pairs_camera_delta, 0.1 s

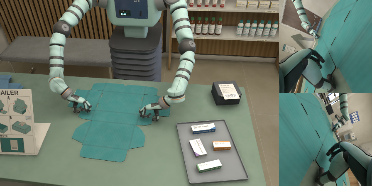R -291 105 1347, 17 92 36, 96 -6 -28, 26, tips 12 12 91, 13 65 91, 6 37 62. L 42 134 1295, -21 88 43, 97 24 -2, 26, tips 13 -13 90, 13 -66 91, 5 -37 62. Base. Camera 967, -4 -75 -67

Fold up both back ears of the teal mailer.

R: position x=+7 y=+3 z=+1 rotation rx=+0.0 ry=+0.3 rz=-0.4 grip=+1 thumb thumb_x=+2 thumb_y=+0 thumb_z=+1 index index_x=+0 index_y=+0 index_z=+1 middle middle_x=+0 middle_y=+0 middle_z=+0 | L: position x=-6 y=+2 z=+3 rotation rx=+0.2 ry=-0.3 rz=+0.2 grip=+1 thumb thumb_x=+2 thumb_y=+0 thumb_z=+1 index index_x=+0 index_y=+0 index_z=+0 middle middle_x=+0 middle_y=+0 middle_z=+0 | base forward=+0 left=+0 turn_left=+0.0
